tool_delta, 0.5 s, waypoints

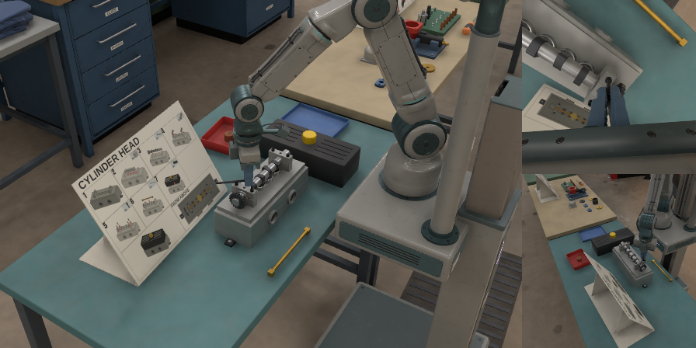R -33 965 1214, 0 100 0, 14 0 -99, 4. Camera 1144, 0 61 79, 100 0 0

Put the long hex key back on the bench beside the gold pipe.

R501497503500500540496
